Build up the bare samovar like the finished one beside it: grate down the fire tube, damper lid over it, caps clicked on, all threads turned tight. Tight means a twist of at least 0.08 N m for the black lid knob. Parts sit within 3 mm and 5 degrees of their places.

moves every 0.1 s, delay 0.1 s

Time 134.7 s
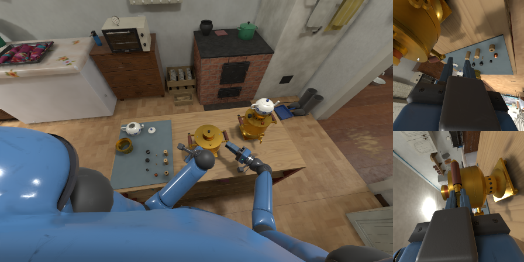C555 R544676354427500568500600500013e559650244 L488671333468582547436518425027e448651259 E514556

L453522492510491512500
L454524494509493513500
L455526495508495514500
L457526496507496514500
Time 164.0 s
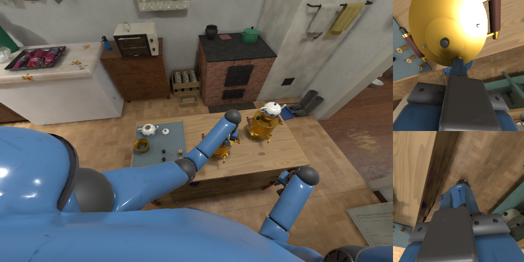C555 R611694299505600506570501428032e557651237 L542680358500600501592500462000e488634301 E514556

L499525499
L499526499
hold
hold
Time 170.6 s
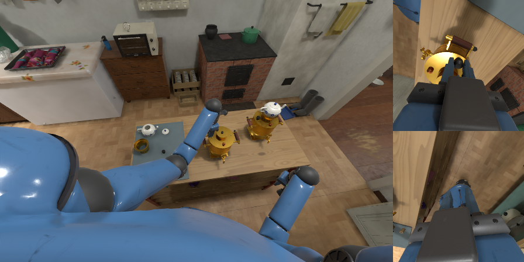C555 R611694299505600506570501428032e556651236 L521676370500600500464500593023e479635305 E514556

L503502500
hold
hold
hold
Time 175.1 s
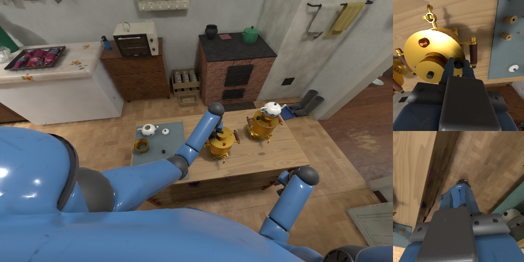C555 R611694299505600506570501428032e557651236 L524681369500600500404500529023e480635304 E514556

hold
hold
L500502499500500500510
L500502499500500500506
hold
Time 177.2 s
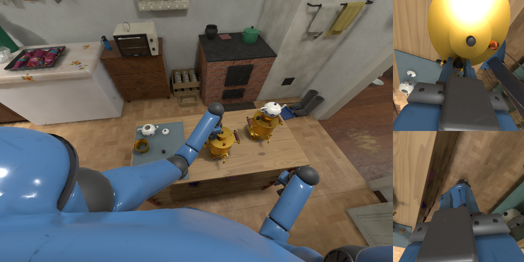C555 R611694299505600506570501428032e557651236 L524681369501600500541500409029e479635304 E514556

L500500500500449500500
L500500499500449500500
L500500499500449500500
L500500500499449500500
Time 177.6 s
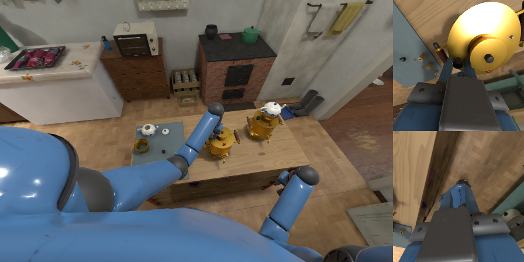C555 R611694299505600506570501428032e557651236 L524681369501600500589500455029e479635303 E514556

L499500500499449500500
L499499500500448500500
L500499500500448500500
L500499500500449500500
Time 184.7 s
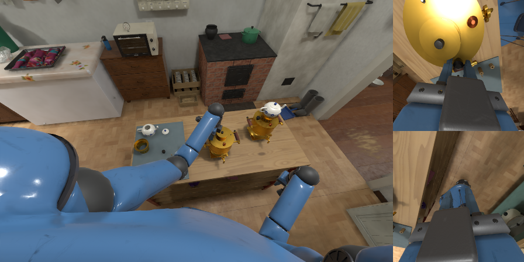C555 R611694299505600506570501428032e557651236 L524681369500600500464500407030e479635303 E514556

L500500500499449500500
L500500500500449500500
L500500499500449500500
L500500499500449500500
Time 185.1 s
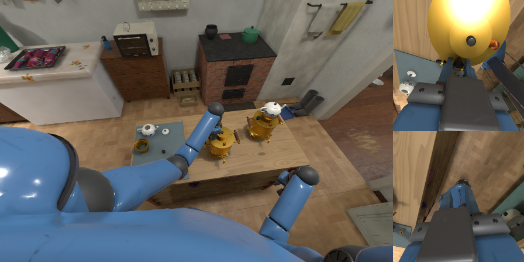C555 R611694299505600506570501428032e557651236 L524681369500600500540500409030e479635304 E514556

L500499500500449500500
L500499500500448500500
L500500500500449500500
L500500500499449500500
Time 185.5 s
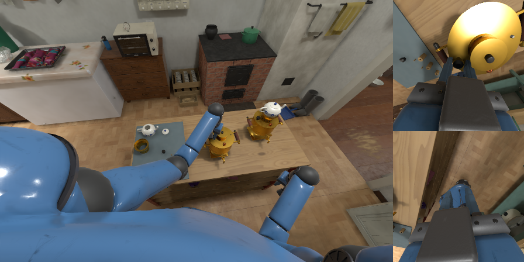C555 R611694299505600506570501428032e557651236 L524681369501600500593500464030e479635303 E514556

L500500500499449500500
L500499500500449500500
L500500500500449500500
L500500499500448500500
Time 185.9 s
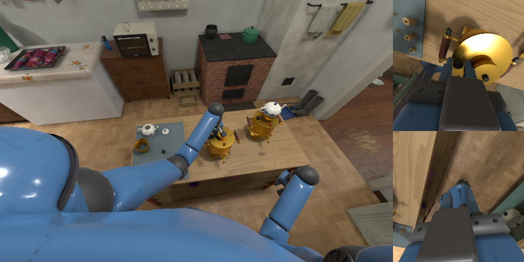C555 R611694299505600506570501428032e557651236 L524681369500600500592500540030e479635304 E514556

L500499500500448500500
L500499500500449500500
L500500500500449500500
L500500500500449500500
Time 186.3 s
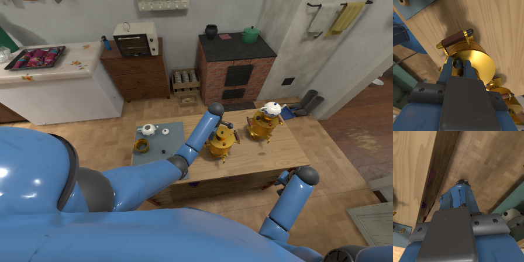C555 R611694299505600506570501428032e557651236 L524681369501600500537500593030e479635304 E514556

L500500500500449500500
L500500499500448500500
L500500499499449500500
L500499500499461500500
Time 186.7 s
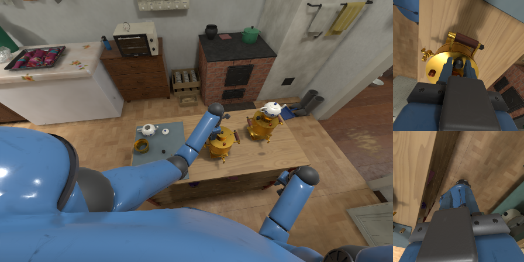C555 R611694299505600506570501428032e557651236 L524681369501600500460500592030e479635303 E514556

L499499500500481500500
hold
L500500500
L500500500500500500470
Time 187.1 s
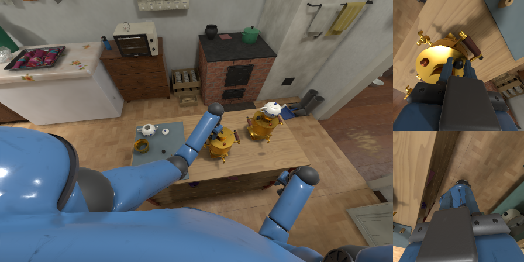C555 R611694299505600506570501428032e557651236 L524681369501600500430501572030e479635303 E514556

hold
hold
hold
hold
hold
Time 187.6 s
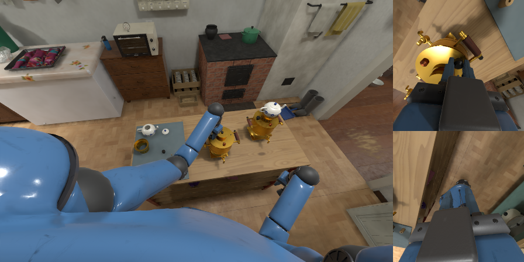C555 R611694299505600506570501428032e557651236 L524681369501600500430501571023e479635304 E514556

L500500500500512500500
L500500500500533500500
L500500500501547500500
L500500500501551500500
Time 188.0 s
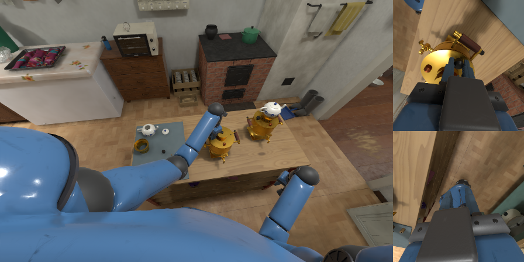C555 R611694299505600506570501428032e557651236 L524681369500600500457501590023e479635304 E514556

L500500500500551500500
L500500500500551500500
L500500500500551500500
L500500500500551500500
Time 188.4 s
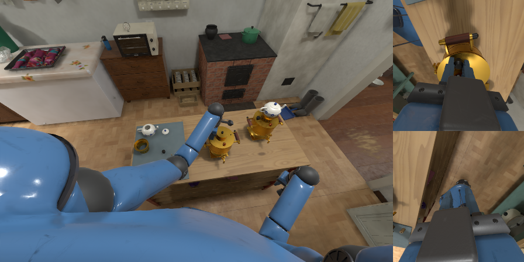C555 R611694299505600506570501428032e557651236 L524681369500600500533500594023e479635304 E514556

L500500500500551500500
L500500499500552500500
L500500499500552499500
L500500499500551499500
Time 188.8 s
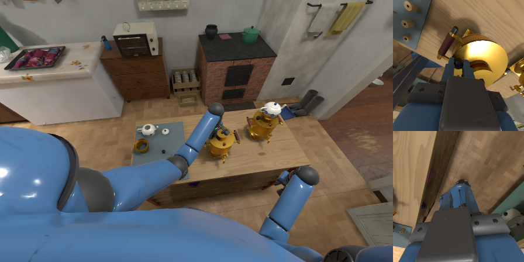C555 R611694299505600506570501428032e557651236 L524681369500600500590500544023e479635304 E514556

L500500499500551500500
L500500499500551500500
L500500499500551499500
L500500499500552500500
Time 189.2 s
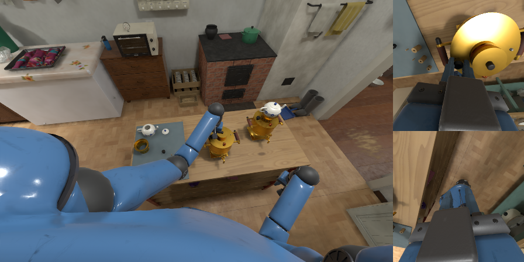C555 R611694299505600506570501428032e557651236 L524681369500600500595500468023e479635304 E514556

L500500500500552500500
L500500500500551499500
L499500500500551499500
L499500500500551500500
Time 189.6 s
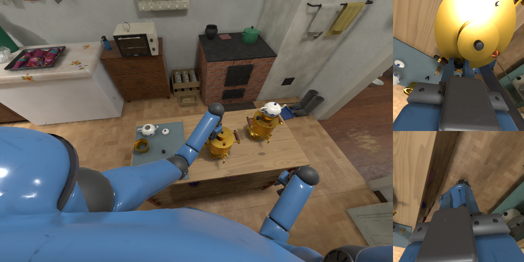C555 R611694299505600506570501428032e557651236 L524681369500600500553500415023e480635304 E514556

L499500500500551500500
L500500500500552500500
L500500500500551500500
L500500500500551500500
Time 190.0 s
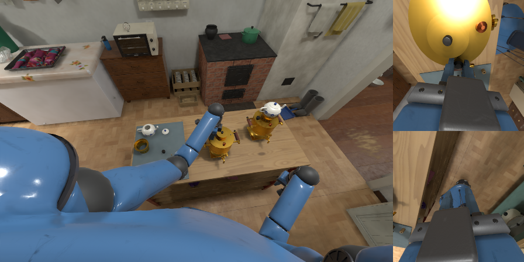C555 R611694299505600506570501428032e557651236 L524681369500600500468500405023e479635304 E514556

L500500500500552500500
L500500500500551500500
L500500500500551500500
L500500500500552500500
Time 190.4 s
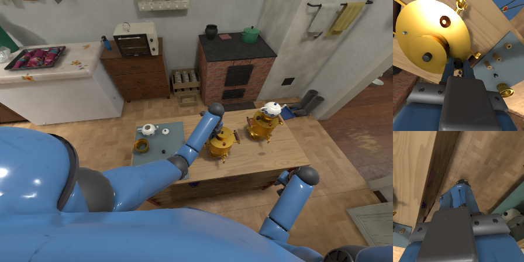C555 R611694299505600506570501428032e557651236 L524681369500600500410500455023e479635304 E514556

L500500500500552500500
L500500500500551500500
L500500500500539500500
L500500500500519500500
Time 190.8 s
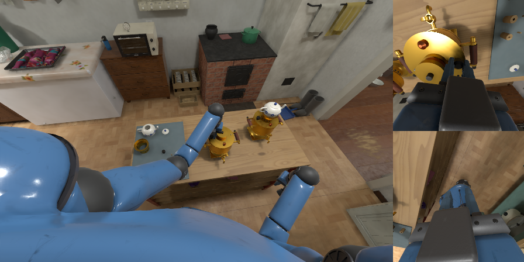C555 R611694299505600506570501428032e557651236 L524681369500600500404500530023e480635304 E514556

hold
hold
L500500500500500500510
L500500500500500500506
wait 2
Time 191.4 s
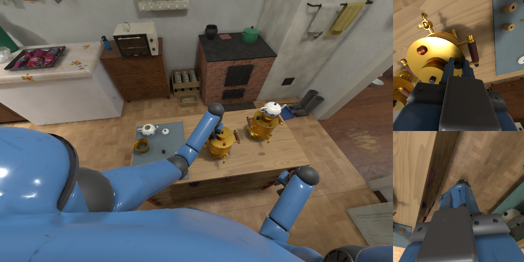C555 R611694299505600506570501428032e557651236 L524681369500600500408500538023e480635304 E514556

L500500500500496500500
L500500500500478500500
L500499500500458500500
L500499500500449500500
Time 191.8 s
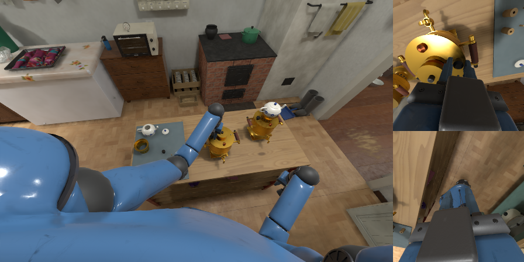C555 R611694299505600506570501428032e557651236 L524682369500600500403500525029e479635304 E514556

L500500500500447500500
L500500500500447500500
L500500499500447500500
L500500499500447500500
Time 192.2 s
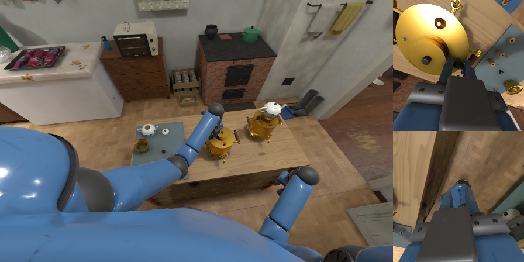C555 R611694299505600506570501428032e557651236 L524681369500600500414500448029e479635304 E514556

L500499500500447500500
L500499500500447500500
L500500500500447500500
L500500500499447500500
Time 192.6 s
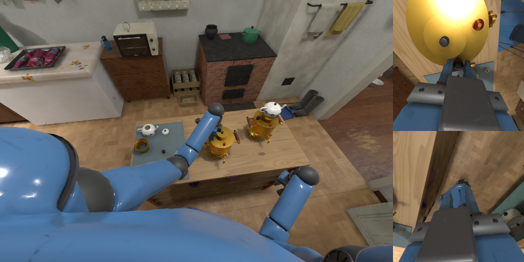C555 R611694299505600506570501428032e557651236 L524681369500600500478500402029e479635303 E514556

L499500500499447500500
L499499500500447500500
L500500499500447500500
L500500499500447500500
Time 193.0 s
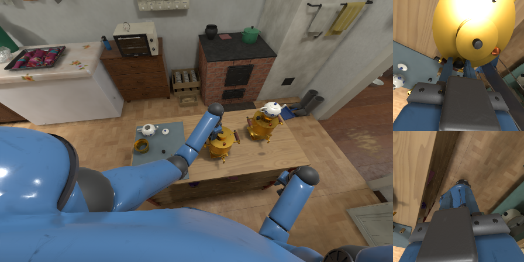C555 R611694299505600506570501428032e557651236 L524681369500600500547499412029e479635304 E514556

L500500500500447500500
L500499500500447500500
L500499500499447500500
L500500500499447500500
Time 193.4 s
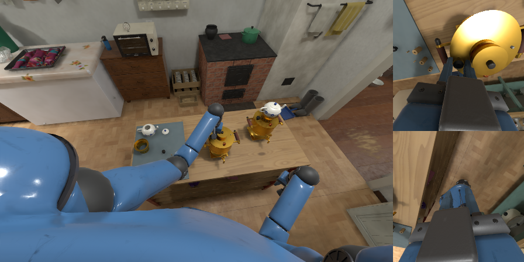C555 R611694299505600506570501428032e557651236 L524681369500600500599500483029e479635303 E514556

L500500500500451500500
L500500500500470500500
L500500500500490500500
hold
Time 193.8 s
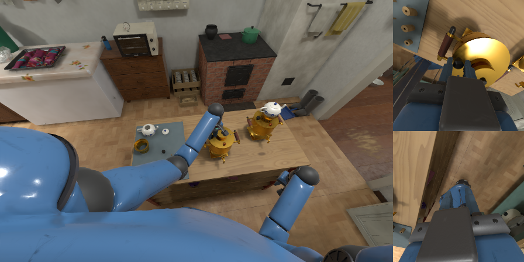C555 R611694299505600506570501428032e557651236 L524682369501600500588500547029e479635304 E514556

L500499500500500500471
hold
hold
hold
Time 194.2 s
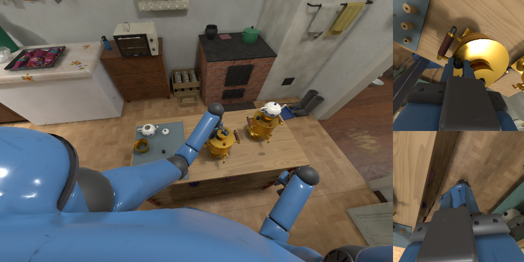C555 R611694299505600506570501428032e557651236 L524681369501600500587500549024e479635304 E514556

L500500499500503500500
L500500499500519500500
L500500499500537500500
L500500500500545500500
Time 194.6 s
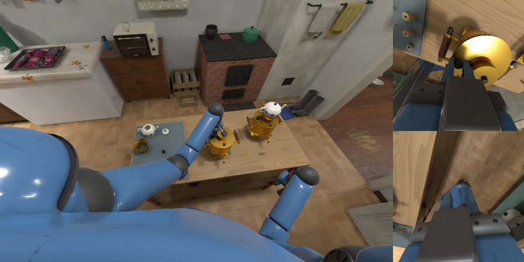C555 R611694299505600506570501428032e557651236 L524681369500600500595500530023e479635304 E514556

L500500500500546500500
L500500500501546500500
L500500500500546500500
L500500500500546500500
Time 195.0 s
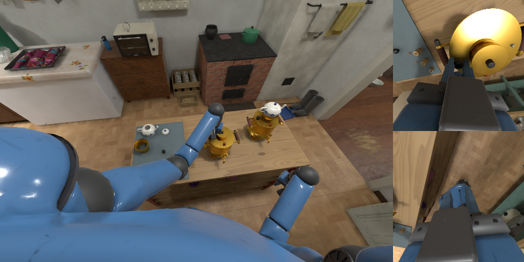C555 R611694299505600506570501428032e557651236 L524681369500600500595500470023e480635304 E514556

L500500500500545499500
L500500500500546499500
L500500499500543500500
L500500499500527500500
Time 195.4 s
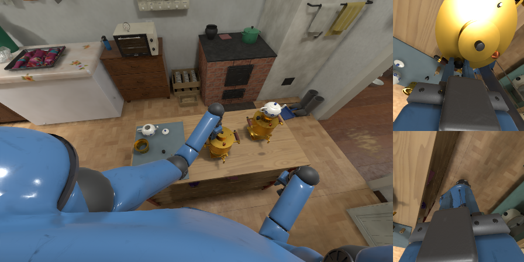C555 R611694299505600506570501428032e557651236 L524681369500600500547500412023e479635304 E514556

hold
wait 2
L501500497499502500510
L501500497499502500506
hold
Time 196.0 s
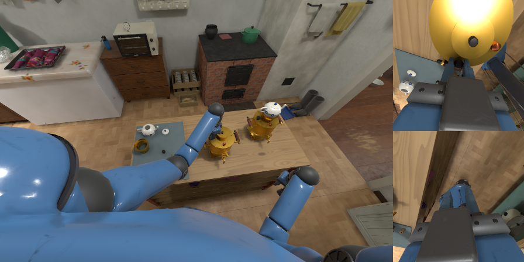C555 R611694299505600506570500428032e557651236 L524681369500600500533500405023e480635303 E514556

hold
hold
L500500499500500499500
L500492500
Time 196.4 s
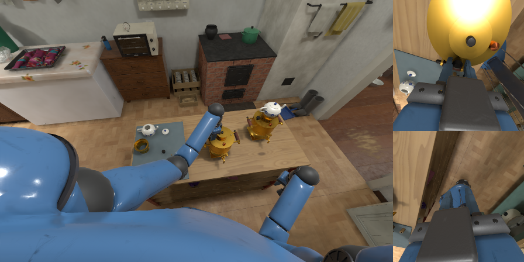C555 R611694299505600506570501428032e557651236 L524682369500600500532500405030e480635304 E514556

L500479500
L492479499500497501500
L478494497500492501500
L464509496500487502511
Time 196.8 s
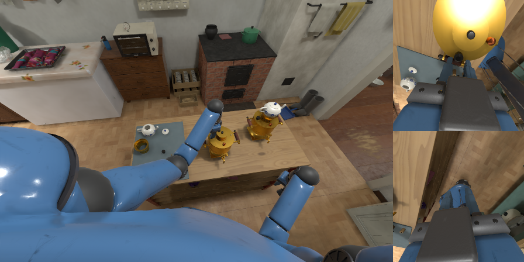C555 R611694299505600506570501428032e556651236 L521675368500600500535500406029e479635304 E514556

L454516496500483503500
L451519497500482504500
L451521499500482504500
L452522500500482504500
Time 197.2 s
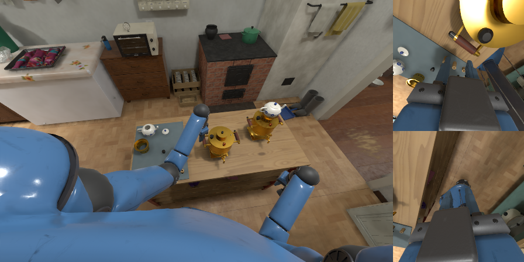C555 R611694299505600506570501428032e557651236 L502682367496600500557502418040e471641298 E514556

L452522500501482503500
L453523501501482502500
L453525501501482502500
L453526500502482501500
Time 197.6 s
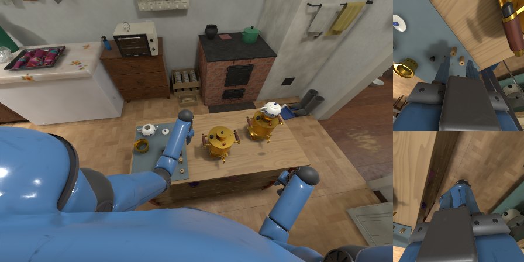C555 R611694299505600506570501428032e557651236 L480693368492600498578505437040e462644293 E514556

L453527500502482500500
L455528500502482499500
L456528499502482498500
L458529499502483497500
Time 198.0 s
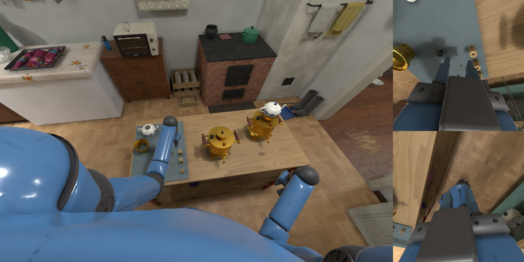C555 R611694299505600506570501428032e557651236 L460705368494600499592505461040e455646289 E514556

L460529499502483496500
L467526498501486496500
L478521498500490498500
L488513499500495499500
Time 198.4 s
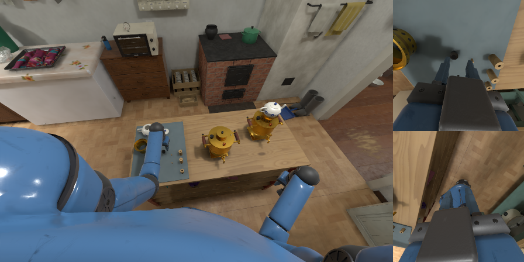C555 R611694299505600506570501428032e557651236 L444717367500600500599500484040e450647288 E514556

L495506500
L499501500500499500500
hold
hold
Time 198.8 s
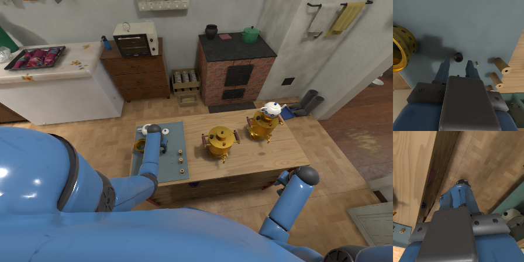C555 R611694299505600506570501428032e557651236 L442720367501600499599499488040e448646289 E514556

hold
L500507500501501500500
L500514501
L500516500
L500513500500500501460
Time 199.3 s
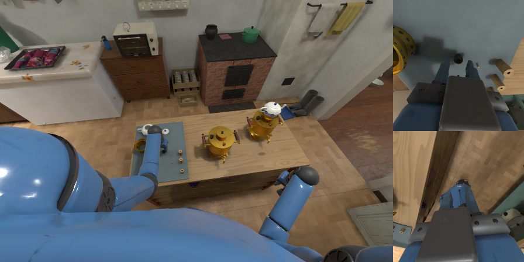C555 R611694299505600506570501428032e557651236 L442723367501600500599500487040e449646289 E514556

L500508500
L500503500
hold
L500500499
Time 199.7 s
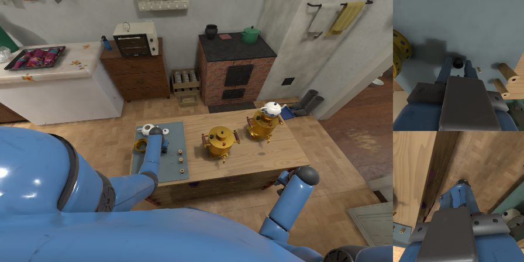C555 R611694299505600506570501428032e557651236 L442727367500600500599500487033e448646291 E514556

hold
hold
hold
L500490500
L502479500
